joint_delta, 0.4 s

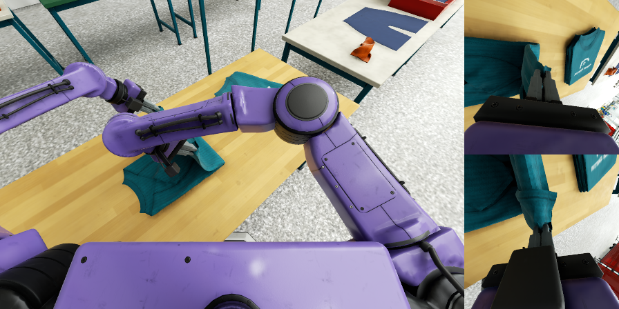R joints 106 -21 77 76 -45 -127 97, 402 131 1024, 35 -40 -85, 57 -63 53, 6. L joints 119 67 55 101 -53 -59 -97, 572 283 1025, 35 -39 -85, 57 -63 53, 8. Torso joints 789. Base. Head 0 60. Camera 117 1 1488, 50 0 -87, 0 -100 0

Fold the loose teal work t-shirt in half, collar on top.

R493485496491495505505501 L497519496509498504488499 B500500500
